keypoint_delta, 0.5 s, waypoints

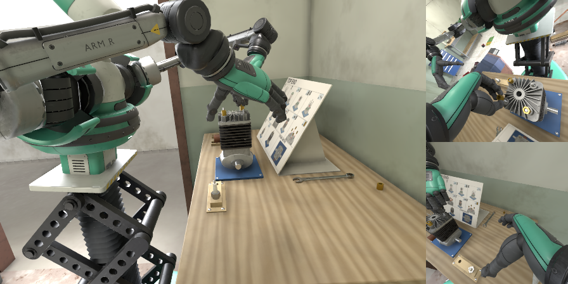R 51 97 474, -8 82 57, 99 0 14, 96, tips 15 -17 120, 21 111 121, 4 111 122, -13 112 119, -28 109 99. L 82 115 743, 0 100 0, 71 0 70, 6, tips 15 -35 125, 24 -58 126, 6 -55 124, -10 -42 58, -21 -41 53. Base. Camera 347, -3 30 95, 100 9 0

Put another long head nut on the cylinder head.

R500499501500501499500501499t500500500i500501499m500499501l500500501 L504508502496500495505500504t502490497i498508497m500503499r499500499l500500500 B500500500
